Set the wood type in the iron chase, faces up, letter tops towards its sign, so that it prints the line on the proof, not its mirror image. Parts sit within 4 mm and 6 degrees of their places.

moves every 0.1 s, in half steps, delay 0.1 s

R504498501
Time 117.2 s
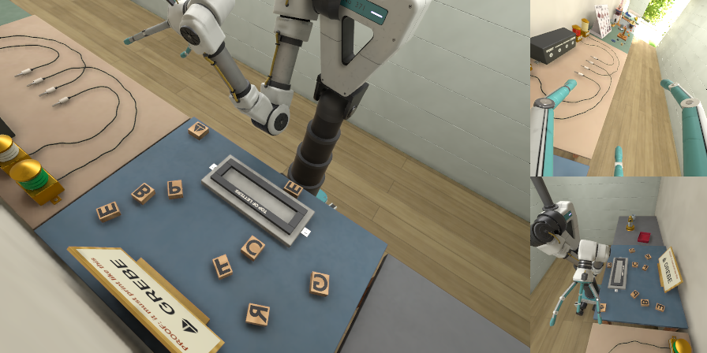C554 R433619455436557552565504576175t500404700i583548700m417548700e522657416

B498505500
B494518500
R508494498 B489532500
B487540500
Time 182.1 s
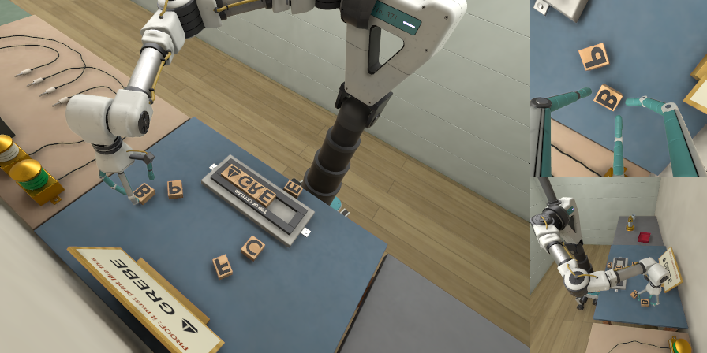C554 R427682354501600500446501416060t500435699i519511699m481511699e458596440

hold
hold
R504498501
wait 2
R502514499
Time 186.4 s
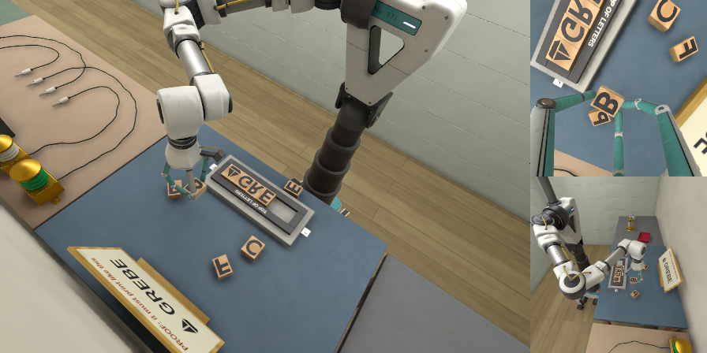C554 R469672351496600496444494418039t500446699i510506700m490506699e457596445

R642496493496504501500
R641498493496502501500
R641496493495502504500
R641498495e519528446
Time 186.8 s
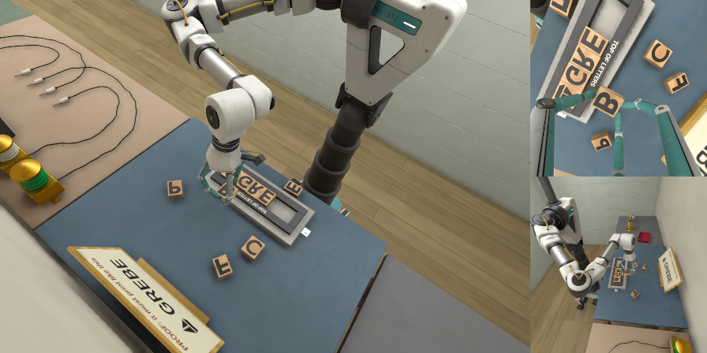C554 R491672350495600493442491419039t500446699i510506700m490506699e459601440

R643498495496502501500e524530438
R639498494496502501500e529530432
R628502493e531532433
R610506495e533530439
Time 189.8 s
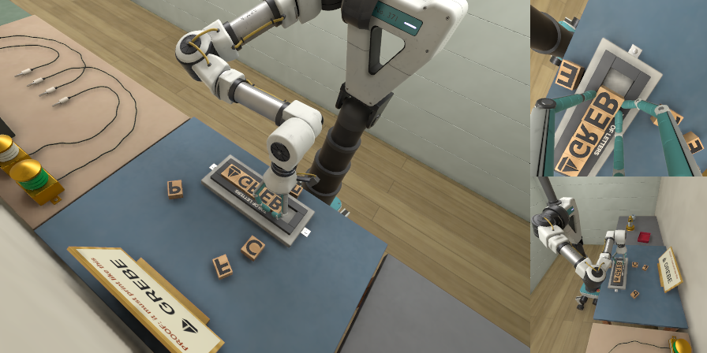C554 R525684348501600499441500419039t500446699i510506700m490506699e469614421

Rt500491500i503502499m497502499
hold
Rt500491500
Rt500493500i505503501m495503501
Rt500497500i505503501m494503501
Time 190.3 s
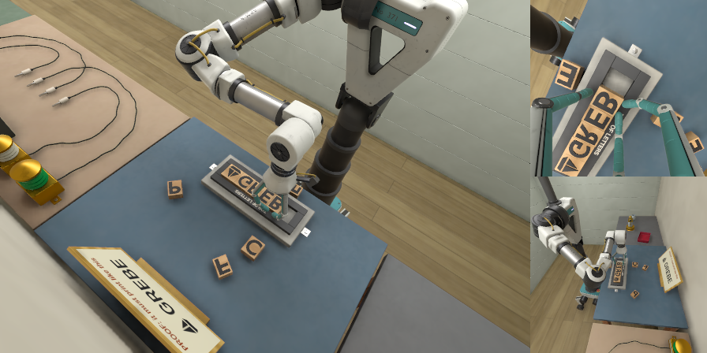C554 R525684348501600499441500419049t500437700i513507699m488508698e469614421

Rt500499500i505503500m494503501
Rt500502500
Ri503501500
Ri501501500
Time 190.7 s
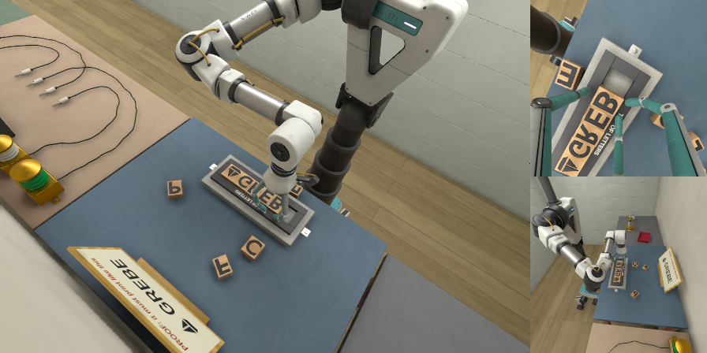C554 R525684348501600499441500419060t500434700i519511699m481511699e469614421

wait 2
R504484499
R504468501500496500500
R519458513500484500500
R534458527500468500500
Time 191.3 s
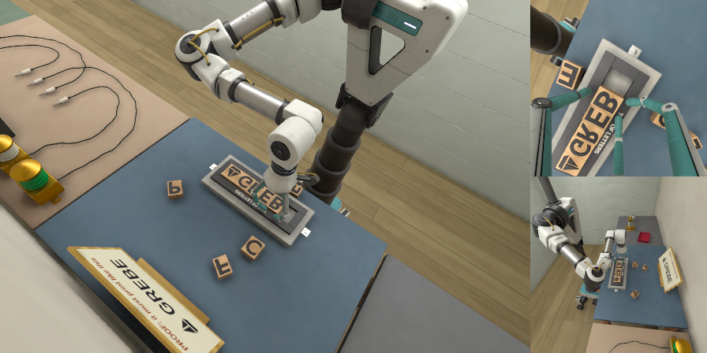C554 R526682348501600499441500419060t500435700i519511700m481511699e469613421

R546468534500446500500e491476492
R550480532500426500500
R549490529501414502500
R546494527501410502500
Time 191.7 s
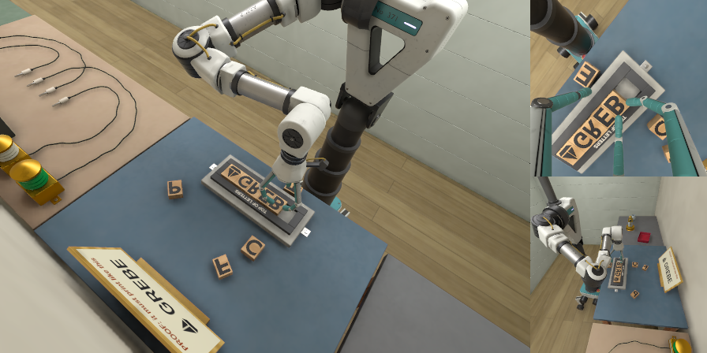C554 R531676352501600499464499407060t500435700i519511700m481511699e468610419

R547498529501408502500
R546498532500408500500
R546500534500406500500
R544502534500406500500
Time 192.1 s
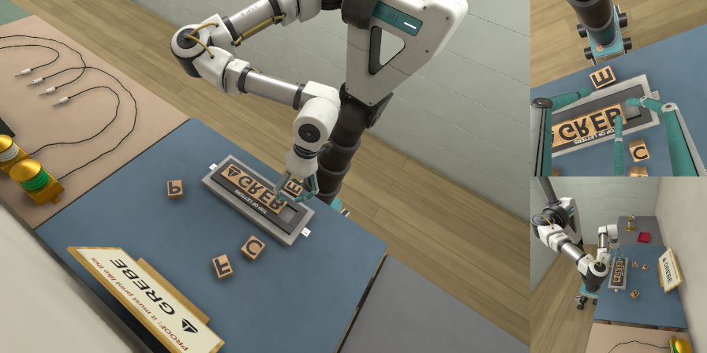C554 R538676357500600499514499401060t500435700i519511700m481511699e468607416

R543504537501406502500
R542508539501410502500e500482485
R539514538501416502500
R534520535502428499500
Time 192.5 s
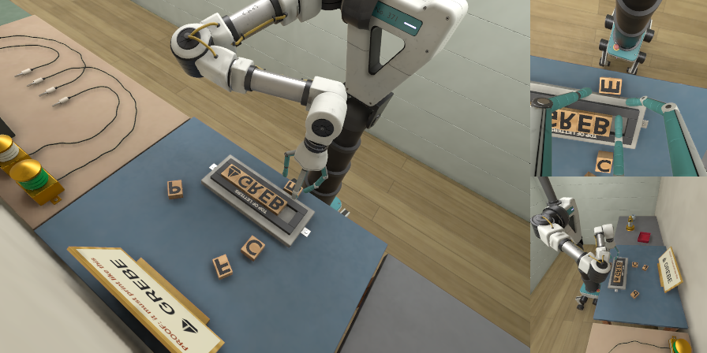C554 R545677363500600499562499421060t500435700i519511700m481511699e469605413

R526526528502448499500
R518528517502468499500
R511522509500484500500
R508514504
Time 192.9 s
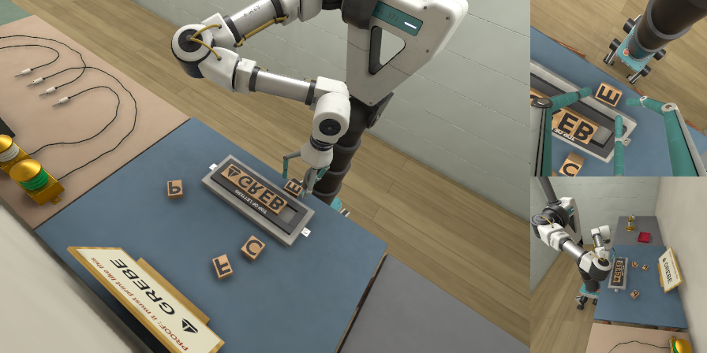C554 R549681368500600500584500446060t500435700i519511700m481511699e469605411

hold
R502502499
hold
hold
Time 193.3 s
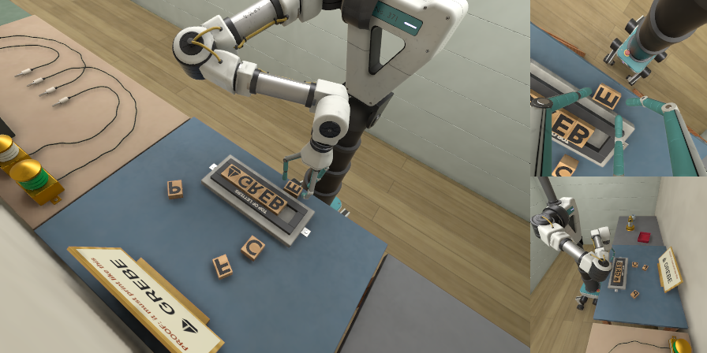C554 R550683368500600500586500449060t500435700i519511700m481511699e470606412

hold
R501504504
R502512508
R502520508
R502526506
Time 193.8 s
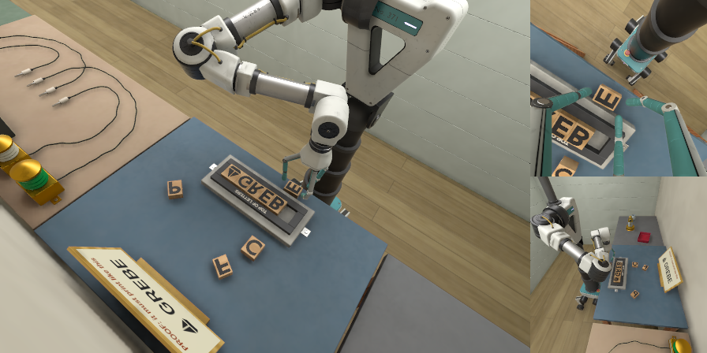C554 R550684369500600500586500448060t500435700i519511700m481511699e470606412

R501524504
R503520501
R502512499
hold
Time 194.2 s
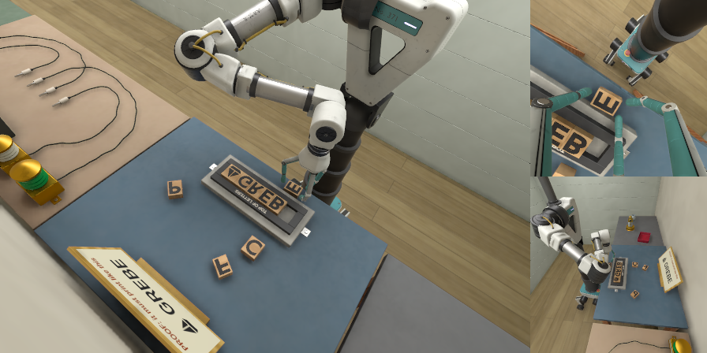C554 R549688369500600500586500448060t500435700i519511700m481511699e470609414

hold
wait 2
Rt500509500i497498501m503498501
hold
Rt500509500i497498501m503498501
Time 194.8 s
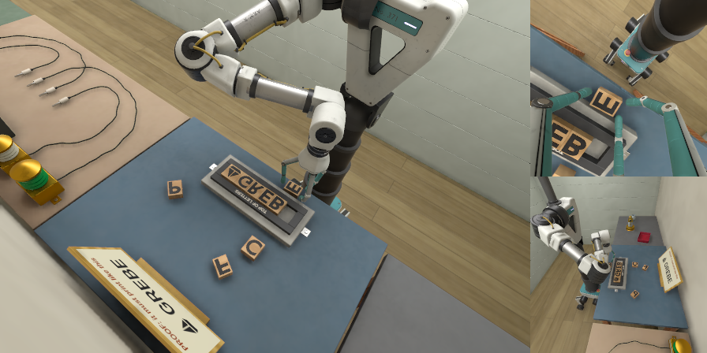C554 R549689369500600500586500448058t500437700i519511700m481511700e470609414

Rt500509500i495497500m504497500
Rt500508500i495497500m505497500
Rt500509500i494496499m505497499
Rt500509500i494494498m506496499
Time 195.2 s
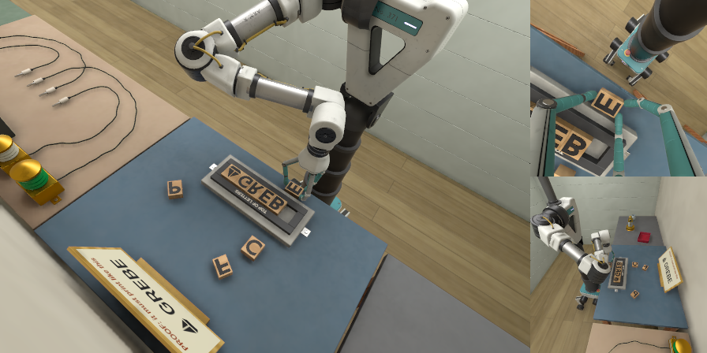C554 R549689369500600500586500448045t500447700i514509701m486509701e470609414

Ri495493498m506494498
Rt500509500i496491498m505492498
Ri496491497m504491497
Ri496491497
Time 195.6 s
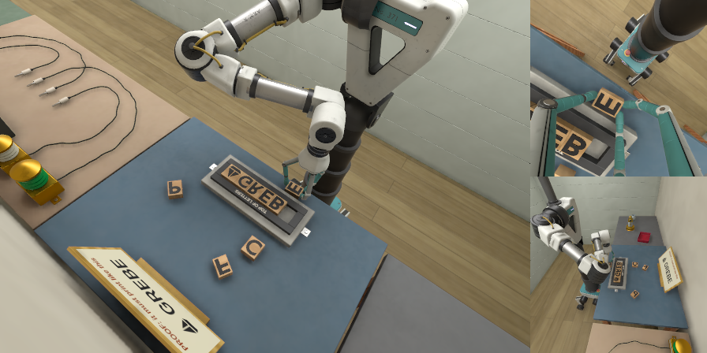C554 R549689369500600500586500448040t500448700i511508700m490508700e470609414

Rt500509499m504491497
hold
hold
R502484499
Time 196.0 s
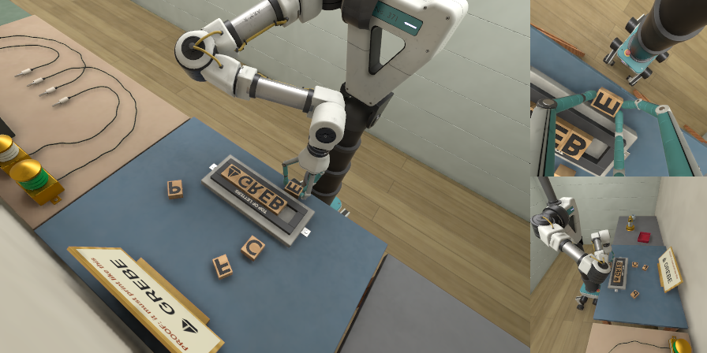C554 R549689369500600500586500448038t500446700i510506699m491506699e470609414

R502466499500504500500
R499440490500516500500
R496426480499532503500
R490430469497554503500
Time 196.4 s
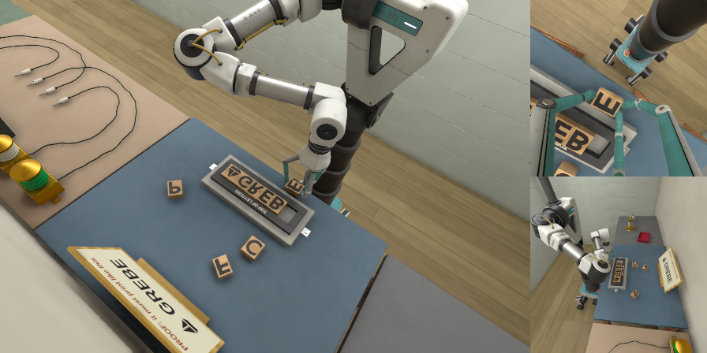C554 R549684369500600500584499446038t500446700i510506699m491506699e470607413

R487442460495572504500
R484458455494586502500
R481470452494592502500e500506500
R476480451492592501500e503508501
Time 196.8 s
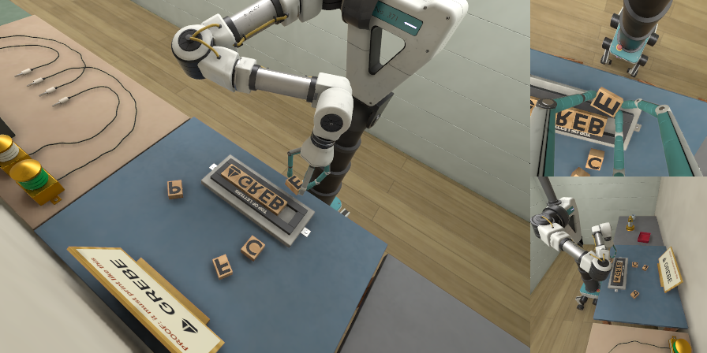C554 R547674363499600498560499420038t500446700i510506699m491506699e470605411

R476486451492594501500
R474490452490594501500
R475494453489594499500
R475496455489594499500
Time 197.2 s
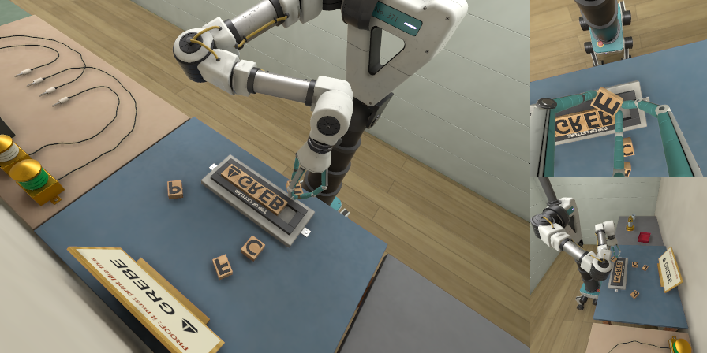C554 R542672355496600495512495401038t500446700i510506699m491506699e471607411

R474498458489592497500
R476502457491584497500
R478506457491572497500
R484512461493552498500
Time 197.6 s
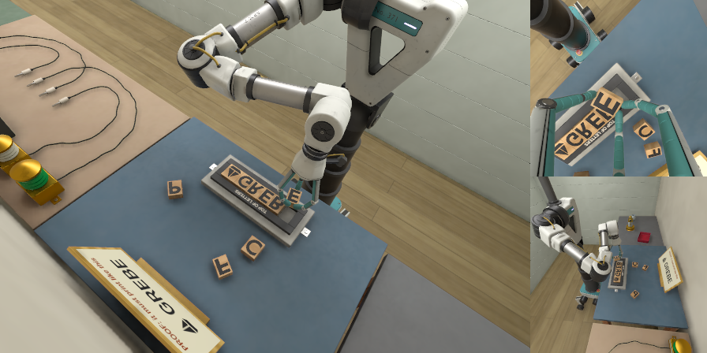C554 R538672347494599492462490408038t500446700i510506699m491506699e473612411

R489516472496530499500
R496514482
R499508492
R501504497
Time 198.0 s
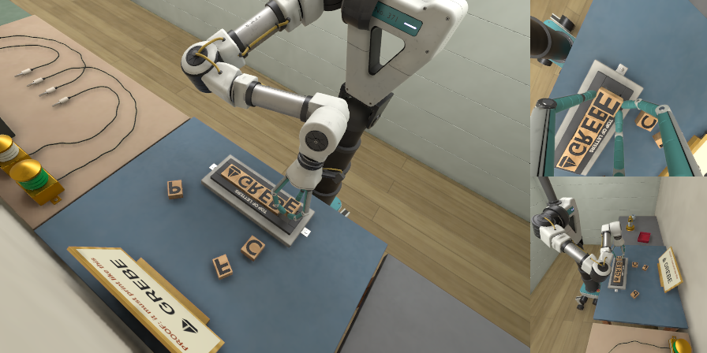C554 R535674342493599490442488419038t500446700i510506699m491506699e475615411

hold
hold
hold
R503510501501502502500
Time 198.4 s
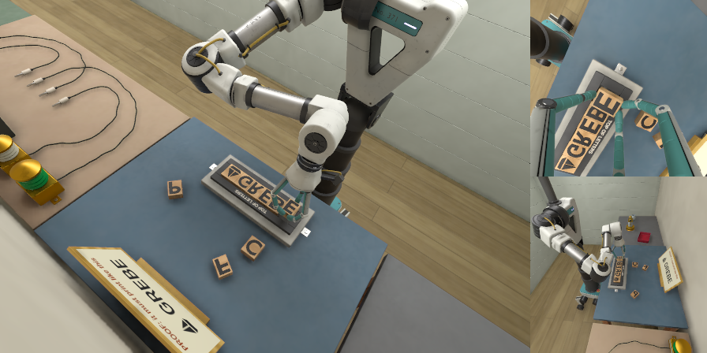C554 R535675342493599490442488420038t500446700i510506699m491506699e475615411

R501522502
R497522505
R497516505
R497512505e495498510
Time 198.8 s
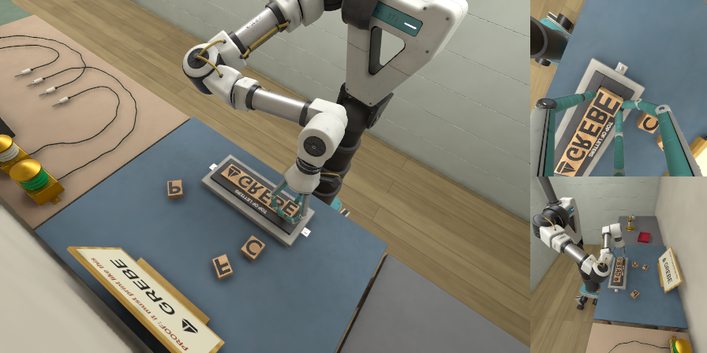C554 R534678342492599490441488420038t500446700i510506699m491506699e475617412

R501512502
R503510501502500499500
R505508503505500496500
R502508499510500493500
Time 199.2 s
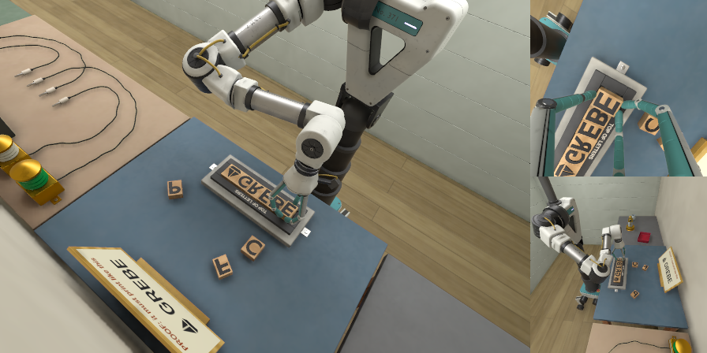C554 R534680342493599491441488420038t500446700i510506699m491506699e475617413

R501508496515500489500
R498512492515500489500
R499514492512500492500
R501514496
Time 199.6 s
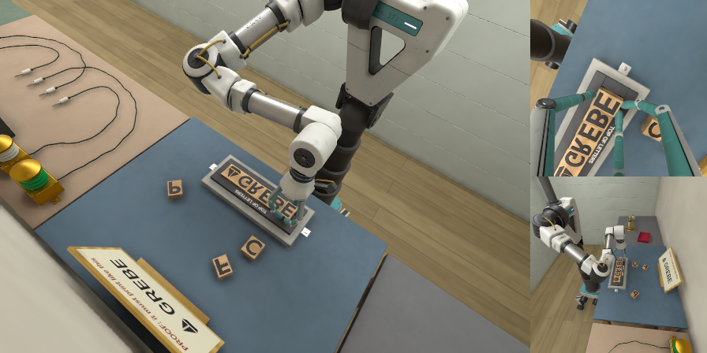C554 R534682342498600498441498420038t500446700i510506699m491506699e475617412

R501512497
hold
hold
hold
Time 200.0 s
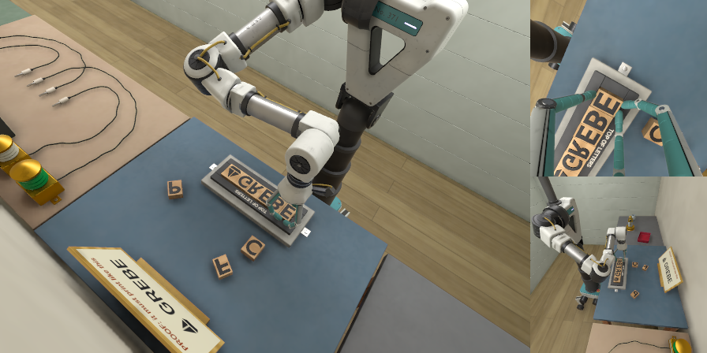C554 R534684342499600500441500420038t500446700i510506699m491506699e476617411

Rt500491499i503502499m497502499
Rt500491500
Rt500491500
Rt500494500i505503500m496503500
Rt500494500i506503501m495503501
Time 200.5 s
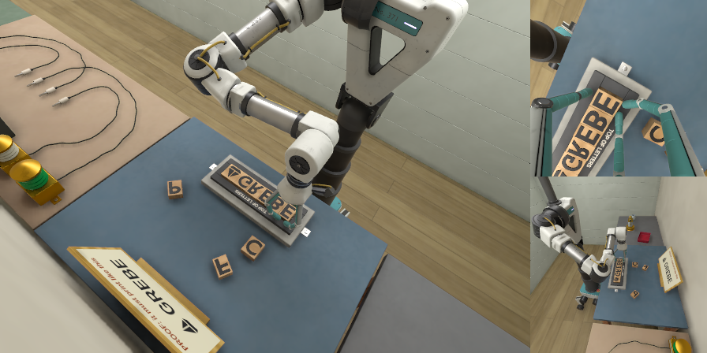C554 R534684342499600500441500420049t500436699i513508698m488508698e476617411

Rt500497500m494503501
Rt500501500i504502502
Ri504502502m494503501
Rm494503501
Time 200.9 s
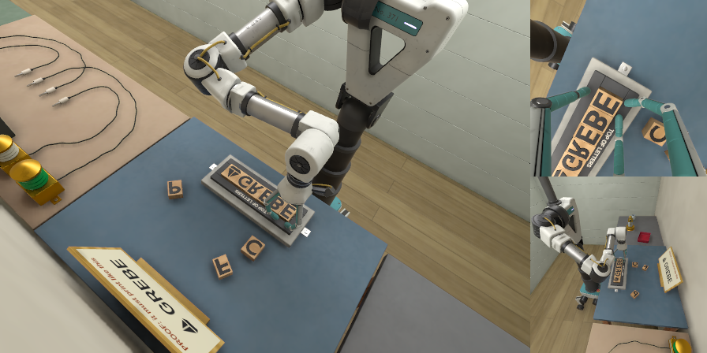C554 R534684342499600500441500420058t500433699i517510699m482511699e476617412

Ri504503501m498501500
Ri504503501m501500500
Ri504503501m504498499
Rm503499499
Ri502502501m501499500
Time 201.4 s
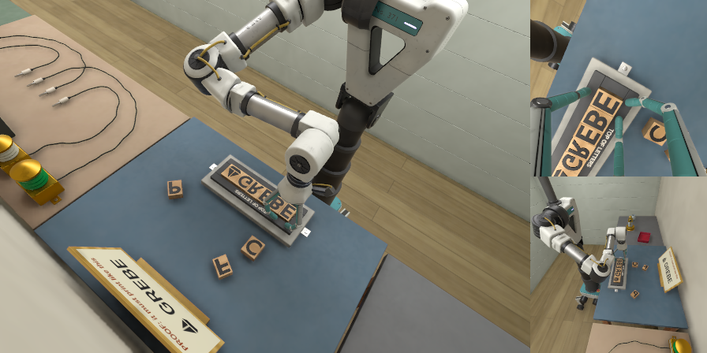C554 R534684342499600500441500420060t500434699i518511699m481512699e476617412

R504494499i501502501
R501482497i500501501
R499460496i499500501
R497434497498500501500
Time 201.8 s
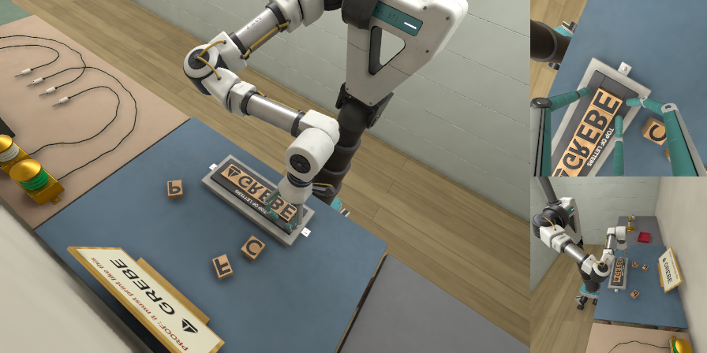C554 R534682342499600500441500420061t500434699i519512700m481511699e476617411

R491410497495500504500t500501500i500499499e477450493
R478392496490500507500m499500500e462416493
R462384491483500514500e454404502
R444384488476500518500i501500500e457412516
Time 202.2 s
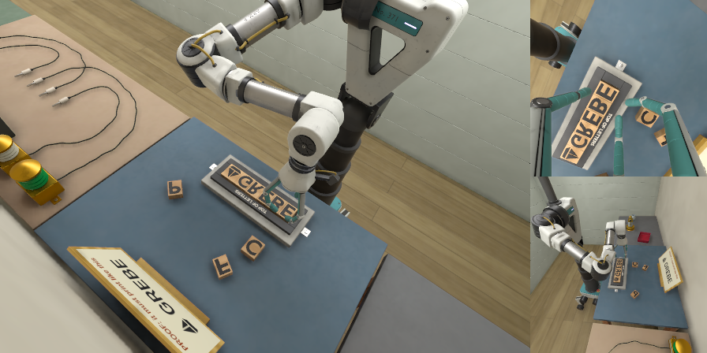C554 R531668341497600496441495420059t500435699i518511699m481511699e472610410

R431394488469500522500e460432534
R424406484466500525500e460446546
R426422486468500525500
R435438487471500522500
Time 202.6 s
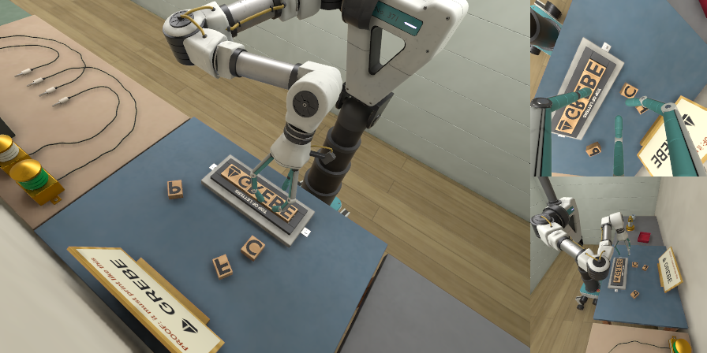C554 R519652337485597480442475422060t500435699i519511699m481511699e466597414

R455456491480500517500
R475474495488500510500
hold
hold
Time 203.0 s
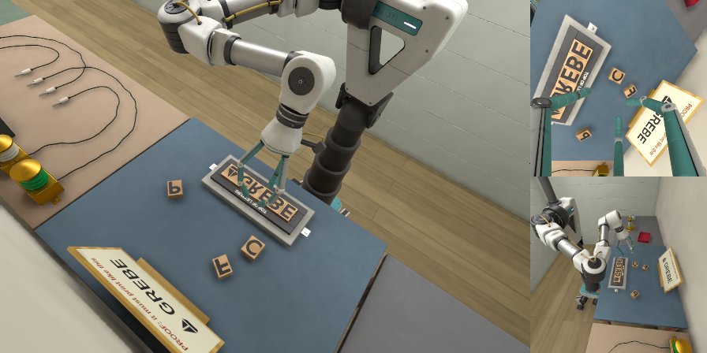C554 R511645335477592469445462426060t500435699i519511699m481511699e462593419

hold
hold
hold
hold
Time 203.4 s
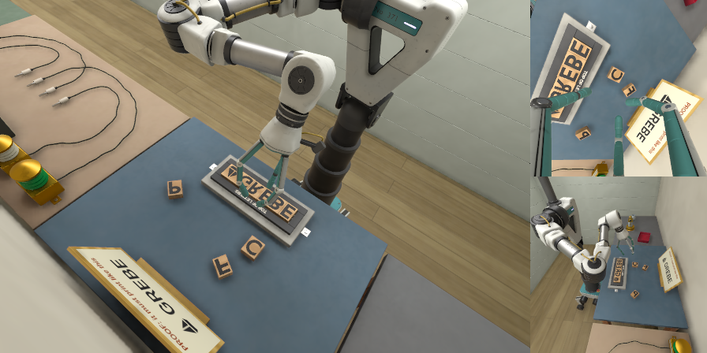C554 R510644335477592469445461426060t500435699i519511699m481511699e462593419

hold
R502498499
hold
hold
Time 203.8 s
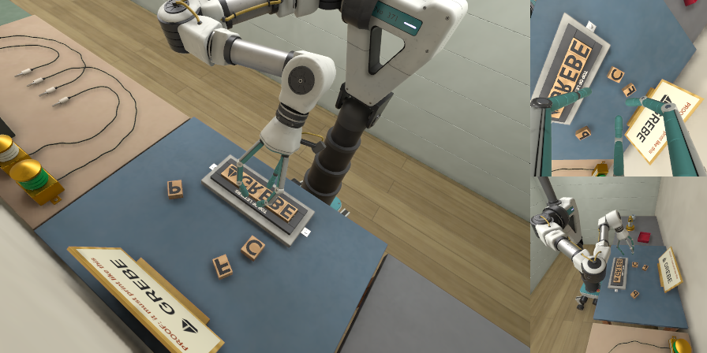C554 R510644335477592469445461426060t500435699i519511699m481511699e462593419

done
